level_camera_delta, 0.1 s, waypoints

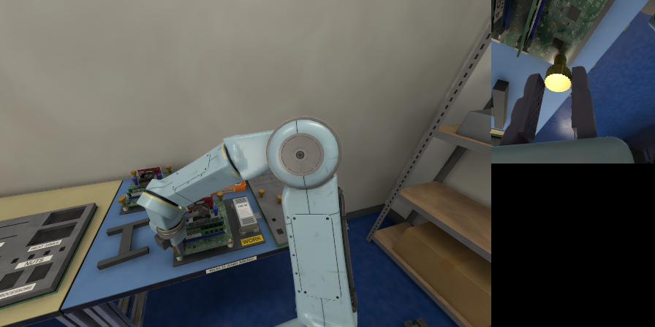R -191 479 304, 0 100 0, 84 0 -54, 29. Camera 526, 0 53 85, 100 0 0

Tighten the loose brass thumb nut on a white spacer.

R503501513500398500500
